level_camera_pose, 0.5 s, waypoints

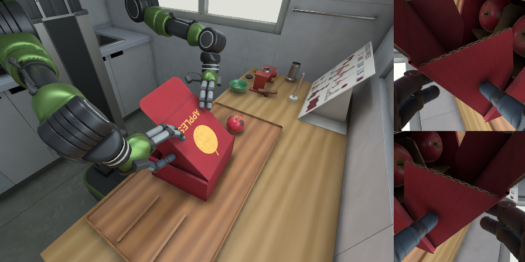R -56 352 328, 67 45 60, 33 -89 30, 49, tips 0 -34 145, 12 32 146, -12 32 146. L 32 353 490, -11 44 -89, 7 90 43, 47, tips 0 33 146, 12 -32 147, -12 -31 146. Base. Camera 528, 1 67 74, 100 -1 0
R486588332567545560533411530049t500500500i500500500m500500500 L508588372489544411507590543047t500500500i500500500m500500500 B500500500

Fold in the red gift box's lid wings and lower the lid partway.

R484588331566546559539411525060t500495501i500506501m500506501 L506581377489546412499589546046i500501500
